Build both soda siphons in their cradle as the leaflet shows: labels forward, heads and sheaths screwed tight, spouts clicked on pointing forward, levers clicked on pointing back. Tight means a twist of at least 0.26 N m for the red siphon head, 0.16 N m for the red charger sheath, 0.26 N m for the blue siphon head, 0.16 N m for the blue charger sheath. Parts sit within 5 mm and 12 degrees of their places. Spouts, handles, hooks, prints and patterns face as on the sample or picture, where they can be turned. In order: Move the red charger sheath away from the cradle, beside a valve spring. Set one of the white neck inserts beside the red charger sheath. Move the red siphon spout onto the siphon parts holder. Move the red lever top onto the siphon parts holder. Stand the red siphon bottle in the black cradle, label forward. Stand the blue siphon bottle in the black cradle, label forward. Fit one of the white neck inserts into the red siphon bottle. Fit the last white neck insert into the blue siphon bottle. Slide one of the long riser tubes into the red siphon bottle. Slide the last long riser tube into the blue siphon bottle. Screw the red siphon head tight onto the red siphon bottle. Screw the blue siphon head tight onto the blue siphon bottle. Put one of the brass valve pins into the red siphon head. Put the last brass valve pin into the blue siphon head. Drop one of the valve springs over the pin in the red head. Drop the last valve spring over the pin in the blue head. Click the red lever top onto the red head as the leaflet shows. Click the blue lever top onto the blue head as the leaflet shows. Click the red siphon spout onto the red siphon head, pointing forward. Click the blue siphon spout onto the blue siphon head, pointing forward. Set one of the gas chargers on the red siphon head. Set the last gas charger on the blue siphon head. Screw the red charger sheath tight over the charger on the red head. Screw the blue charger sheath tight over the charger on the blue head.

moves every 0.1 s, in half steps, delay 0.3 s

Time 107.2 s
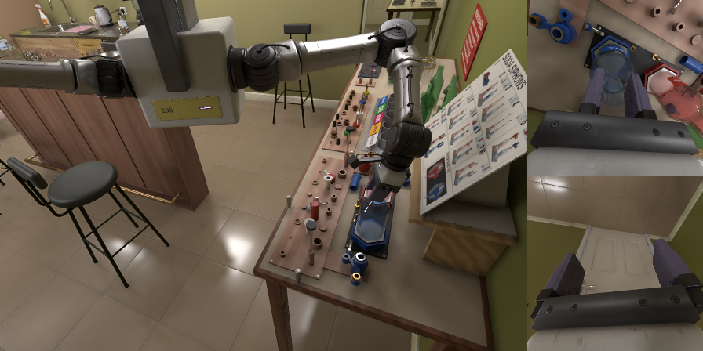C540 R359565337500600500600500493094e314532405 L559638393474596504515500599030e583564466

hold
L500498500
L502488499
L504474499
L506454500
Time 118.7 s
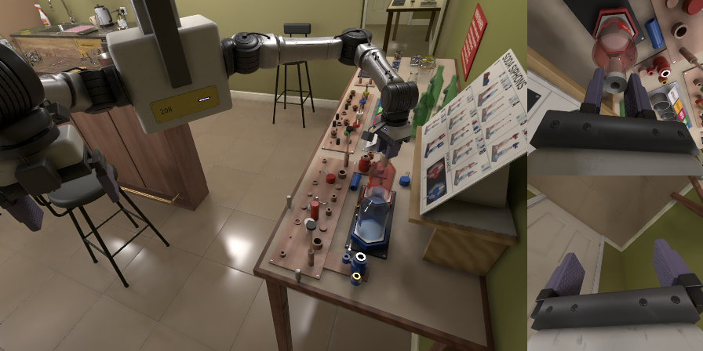C540 R423565325500600500590500544094e351532361 L579633430500600500464500593034e567577511

L500484500
L497470497500500500514
L489458493
L474470486
L451502475
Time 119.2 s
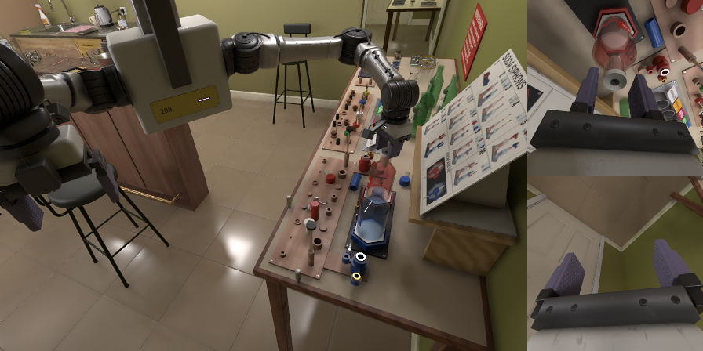C540 R423565325500600500590500544094e351532361 L578629430500600500464500593052e567576511

L429530464
L417544458e503516454
L412548455e502516446
L412548455e499526445
L412550457e495534440
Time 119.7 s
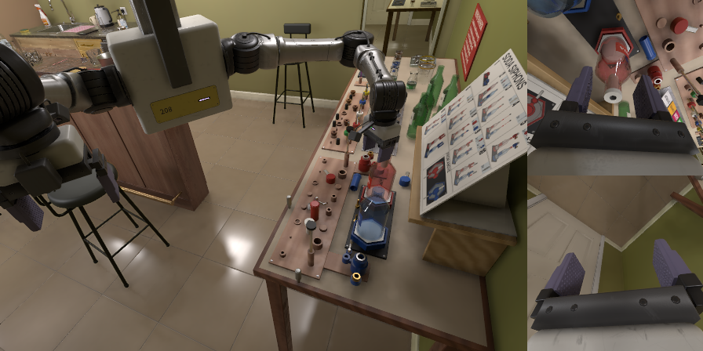C540 R423565325500600500590500544094e351532361 L564631423500600501464500593057e568578504

L412550455e492536437
L412550455e488538432
L412550455e485536429
L412550457
L414548457
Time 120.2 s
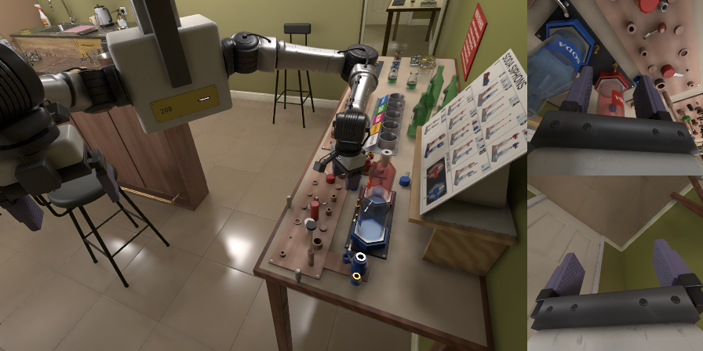C540 R423565325500600500590500544094e351532361 L542643412500600500464500593057e567585490

L424550461
L443554472
L464548483
L485536493
L495520498
